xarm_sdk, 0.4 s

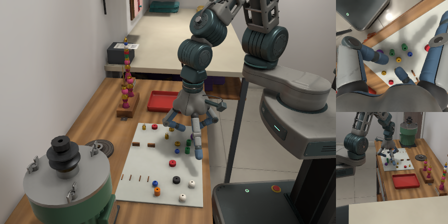R 437 53 53, 0 0 -100, 100 5 0, 26, tips 0 -23 127, 124 0 139, 0 23 127, -124 0 138. Base. Camera 571 719 555, -8 -84 -53, -100 9 1
arm.set_servo_cartesian([437.2, 52.7, 52.9, -179.9, 0.0, 93.1])
arm.set_gripper_position(139)
arm.move_thumb(0.0, -22.5, 127.1)
arm.move_index(123.6, 0.0, 138.6)
arm.move_middle(0.0, 22.7, 127.1)
arm.move_ring(-124.0, 0.0, 138.0)
base.move(0.0, 0.0, 0.0)

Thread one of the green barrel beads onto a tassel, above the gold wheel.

arm.set_servo_cartesian([438.3, 52.3, 9.7, -179.8, 0.0, 93.2])
arm.set_gripper_position(140)
arm.move_thumb(0.0, -22.9, 126.7)
arm.move_index(123.8, 0.0, 138.2)
arm.move_middle(0.0, 22.9, 126.8)
arm.move_ring(-123.6, 0.0, 138.6)
